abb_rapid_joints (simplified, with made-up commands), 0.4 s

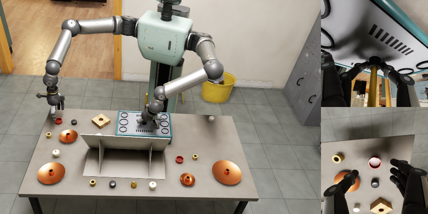R joints 102 48 -127 70 -66 17 -87, 595 -453 81, 1 1 -100, -94 -34 -1, 76, tips 0 -48 145, 23 45 147, 0 46 147, -23 46 147. L joints 100 24 -121 94 -50 33 -58, 466 45 93, -35 -34 -87, 74 -68 -3, 22, tips 0 21 144, 23 -98 133, 0 -19 146, -23 -103 128. Torso joints 689. Base. Camera 1630 401 1245, -74 -17 -65, -30 95 9
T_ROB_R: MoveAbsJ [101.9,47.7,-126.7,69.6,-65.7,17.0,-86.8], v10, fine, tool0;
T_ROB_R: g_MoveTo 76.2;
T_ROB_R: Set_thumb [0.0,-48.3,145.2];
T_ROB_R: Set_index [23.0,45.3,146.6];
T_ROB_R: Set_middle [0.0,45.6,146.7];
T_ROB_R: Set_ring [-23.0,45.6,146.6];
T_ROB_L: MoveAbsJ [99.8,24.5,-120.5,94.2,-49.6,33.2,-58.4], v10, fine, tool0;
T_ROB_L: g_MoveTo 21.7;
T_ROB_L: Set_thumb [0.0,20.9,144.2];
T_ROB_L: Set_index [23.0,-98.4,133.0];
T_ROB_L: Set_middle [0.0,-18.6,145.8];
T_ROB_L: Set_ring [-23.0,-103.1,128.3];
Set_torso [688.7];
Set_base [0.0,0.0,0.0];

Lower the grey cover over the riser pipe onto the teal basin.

T_ROB_R: MoveAbsJ [94.9,47.5,-121.9,66.7,-64.3,13.9,-88.3], v100, fine, tool0;
T_ROB_R: g_MoveTo 57.9;
T_ROB_R: Set_thumb [0.0,-38.9,145.2];
T_ROB_R: Set_index [23.0,34.0,146.6];
T_ROB_R: Set_middle [0.0,34.4,146.7];
T_ROB_R: Set_ring [-23.0,34.1,146.6];
T_ROB_L: MoveAbsJ [99.8,24.4,-120.5,94.1,-49.6,33.2,-58.3], v10, fine, tool0;
T_ROB_L: g_MoveTo 24.3;
T_ROB_L: Set_thumb [0.0,21.9,144.2];
T_ROB_L: Set_index [23.0,-98.8,132.9];
T_ROB_L: Set_middle [0.0,-19.3,146.5];
T_ROB_L: Set_ring [-23.0,-103.3,128.1];
Set_torso [689.8];
Set_base [0.1,0.1,0.0];
